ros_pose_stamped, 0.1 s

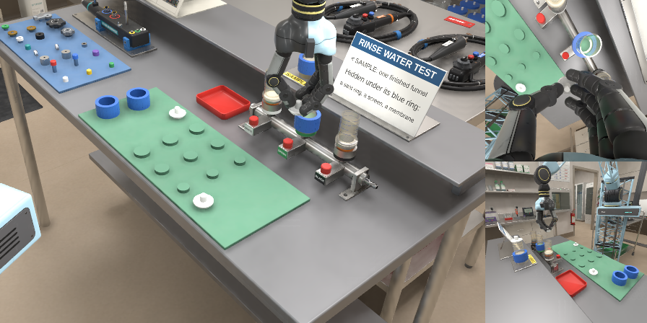R 712 -302 1046, 0 0 -100, 47 -88 0, 11, tips 0 -16 175, 30 8 177, 0 18 178, -30 9 177. Camera -231 -595 1626, 73 32 -60, 42 -91 4
pose: {position: {x: 0.7122, y: -0.3015, z: 1.0465}, orientation: {x: 0.970, y: 0.241, z: -0.001, w: 0.001}}
gripper: {position: 0.0108}
thumb: {thumb_x: 0.0000, thumb_y: -0.0163, thumb_z: 0.1751}
index: {index_x: 0.0303, index_y: 0.0079, index_z: 0.1768}
middle: {middle_x: 0.0000, middle_y: 0.0178, middle_z: 0.1777}
ring: {ring_x: -0.0303, ring_y: 0.0087, ring_z: 0.1770}

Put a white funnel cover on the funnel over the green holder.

pose: {position: {x: 0.7572, y: -0.2997, z: 1.0687}, orientation: {x: 0.926, y: 0.378, z: -0.001, w: 0.001}}
gripper: {position: 0.0000}
thumb: {thumb_x: 0.0000, thumb_y: -0.0135, thumb_z: 0.1737}
index: {index_x: 0.0303, index_y: 0.0080, index_z: 0.1768}
middle: {middle_x: 0.0000, middle_y: 0.0140, middle_z: 0.1766}
ring: {ring_x: -0.0303, ring_y: 0.0086, ring_z: 0.1768}
